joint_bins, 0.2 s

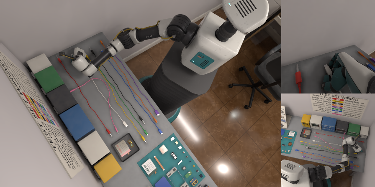R joints 6 45 68 7 -99 155, 269 -689 -4, 13 -40 -91, -95 -32 1, 20, tips 18 23 106, 17 71 107, 6 43 74, -10 40 66, -21 39 60. Torso joints 335. Base. Camera 661 -189 1118, -35 1 -94, -48 86 18

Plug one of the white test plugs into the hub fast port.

128 128 128 128 128 128 38 128 131 128 128 125 128 128 128 128 128 128 128 128 128 128 128 128 128 128
